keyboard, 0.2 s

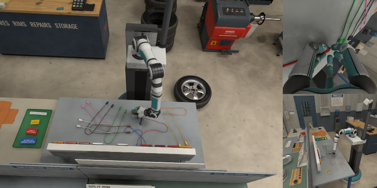R -10 1517 785, -69 64 33, -22 -62 75, 24, tips 0 -20 147, 18 -6 147, 11 16 147, -12 16 147, -21 -4 147. Base. Camera 2393, 3 84 54, 100 -4 0

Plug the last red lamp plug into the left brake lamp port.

> x6 thumb 0 -1 -1 index -5 1 -2 middle -3 -4 -2 ring 3 -4 -2 little 2 0 -1
